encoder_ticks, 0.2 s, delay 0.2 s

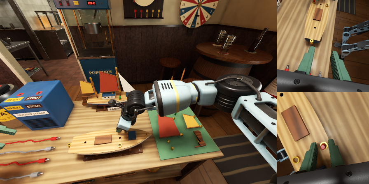R joints 114 19 -103 101 -97 53 10, 473 47 130, 11 40 -91, 96 -26 0, 24. L joints 115 90 -87 105 134 -82 103, 394 389 270, 0 -71 -71, -100 0 0, 34. Torso joints 425. Base. Head -8 39. Camera 189 -11 584, 77 -10 -63, -13 -99 0
3345,2260,879,3196,944,2649,2157,24,3359,3071,1057,3238,3577,1116,3219,34,425,0,0,2048,1961,2495

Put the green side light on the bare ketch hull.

3376,2342,866,3265,871,2669,2367,24,3356,3070,1054,3237,3577,1119,3217,34,426,0,0,2048,1961,2494
